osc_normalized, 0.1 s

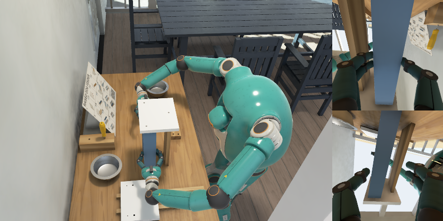R 487 -184 163, -10 99 -13, -95 -13 -27, 80, tips 0 -49 145, 12 48 146, -12 48 147. L 499 83 172, -3 -100 1, 100 -3 -2, 53, tips 0 35 145, 12 -35 146, -12 -35 146. Base. Camera 576 954 1283, -12 -72 -68, -99 13 4

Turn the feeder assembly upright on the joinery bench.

[0.009, 0.067, 0.019, 0.037, 0.108, -0.050, -0.28, 0.000, 0.000, 0.000, 0.000, 0.000, 0.000, 0.000, 0.000, 0.000, 0.000, 0.000, 0.000, 0.000, 0.000, 0.000, 0.40, 0.000, 0.000, 0.000, 0.000, 0.000, 0.000, 0.000, 0.000, 0.000, 0.000, 0.000, 0.000]
